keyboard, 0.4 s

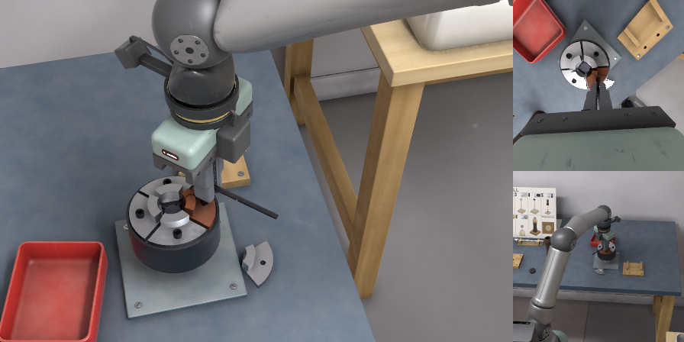R -48 629 504, 0 100 1, 51 -1 86, 4. Camera 768, 1 77 64, 100 -1 0

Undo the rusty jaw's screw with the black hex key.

> r4 x4
